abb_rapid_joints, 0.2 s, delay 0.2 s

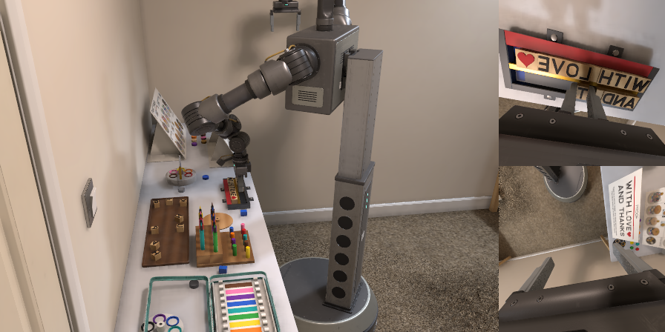R joints 168 45 -130 124 -84 53 -150, 343 -352 1389, 0 0 -100, 84 54 0, 110. L joints 61 25 -113 110 -64 -37 25, 322 178 808, 0 0 -100, 54 -84 0, 19. Torso joints 875. Base. Camera -449 1698 1706, 39 -82 -42, -90 -43 -1
T_ROB_R: MoveAbsJ [168.1,44.9,-130.0,124.4,-84.2,52.6,-149.7], vmax, fine, tool0;
T_ROB_R: g_MoveTo 110.0;
T_ROB_L: MoveAbsJ [61.0,25.4,-113.3,110.4,-64.0,-36.9,24.6], vmax, fine, tool0;
T_ROB_L: g_MoveTo 19.2;
Set_torso [875.2];
Set_base [0.0,0.0,0.0];

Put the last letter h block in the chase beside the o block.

T_ROB_L: MoveAbsJ [61.2,25.4,-113.3,110.8,-64.3,-36.8,25.0], vmax, fine, tool0;
T_ROB_L: g_MoveTo 34.2;
Set_base [0.1,0.1,0.0];
